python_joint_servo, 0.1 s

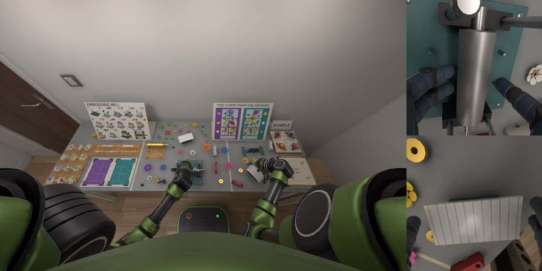R joints 36 -13 104 39 -81 104, 378 -351 61, 0 0 -100, -79 -62 0, 126, tips 0 -74 145, 12 72 147, -12 73 147. L joints -33 -24 108 -41 -42 -127, 394 100 63, 26 0 -97, 97 0 26, 48, tips 0 33 146, 12 -31 146, -12 -31 146. Torso joints 746. Base. Head 0 57. Camera 101 0 938, 54 0 -84, 0 -100 0
right.servo_j([0.622, -0.222, 1.820, 0.673, -1.407, 1.807])
right.gripper.move(0.126)
right.move_thumb(0.000, -0.074, 0.145)
right.move_index(0.012, 0.072, 0.147)
right.move_middle(-0.012, 0.073, 0.147)
left.servo_j([-0.569, -0.413, 1.892, -0.714, -0.732, -2.218])
left.gripper.move(0.048)
left.move_thumb(0.000, 0.033, 0.146)
left.move_index(0.012, -0.031, 0.146)
left.move_middle(-0.012, -0.031, 0.146)
torso.move(0.746)
base.move(0.000, 0.000, 0.000)
head.move(0.000, 1.000)

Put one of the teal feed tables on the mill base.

right.servo_j([0.622, -0.223, 1.820, 0.673, -1.407, 1.807])
right.move_thumb(0.000, -0.074, 0.146)
right.move_middle(-0.012, 0.072, 0.147)
left.servo_j([-0.568, -0.427, 2.022, -0.638, -0.822, -2.323])
left.gripper.move(0.049)
left.move_thumb(0.000, 0.033, 0.145)
left.move_index(0.012, -0.032, 0.146)
left.move_middle(-0.012, -0.032, 0.146)
